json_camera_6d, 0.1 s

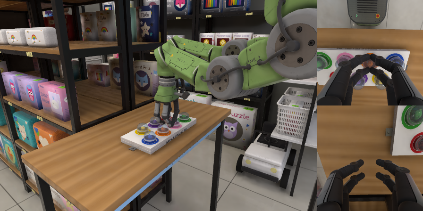R 87 -52 1104, 2 94 33, -61 27 -74, 28, tips 18 -22 147, 18 22 147, -18 22 147, -18 -22 147. L 32 65 816, 1 94 33, -62 27 -74, 0, tips 19 6 146, 18 -7 146, -18 -7 146, -18 6 145. Base. Camera 403, -2 -94 -33
{"right": {"position": [0.087, -0.052, 1.104], "rotation": [0.793, 0.187, -0.581, -0.610, 0.272, -0.745], "gripper": 0.028, "thumb": [0.018, -0.022, 0.147], "index": [0.018, 0.022, 0.147], "middle": [-0.018, 0.022, 0.147], "ring": [-0.018, -0.022, 0.147]}, "left": {"position": [0.032, 0.065, 0.816], "rotation": [0.786, 0.198, -0.586, -0.618, 0.269, -0.739], "gripper": 0.000, "thumb": [0.019, 0.006, 0.146], "index": [0.018, -0.007, 0.146], "middle": [-0.018, -0.007, 0.146], "ring": [-0.018, 0.006, 0.145]}, "base": [0.000, 0.000, 0.000]}

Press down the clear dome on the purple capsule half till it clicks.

{"right": {"position": [0.088, -0.052, 1.104], "rotation": [0.793, 0.187, -0.580, -0.610, 0.272, -0.745], "gripper": 0.028, "thumb": [0.018, -0.022, 0.147], "index": [0.018, 0.022, 0.147], "middle": [-0.018, 0.021, 0.147], "ring": [-0.018, -0.021, 0.147]}, "left": {"position": [0.031, 0.061, 0.816], "rotation": [0.786, 0.195, -0.587, -0.618, 0.270, -0.739], "gripper": 0.000, "thumb": [0.019, 0.004, 0.144], "index": [0.018, -0.003, 0.145], "middle": [-0.018, -0.003, 0.145], "ring": [-0.018, 0.002, 0.144]}, "base": [0.000, 0.000, 0.000]}
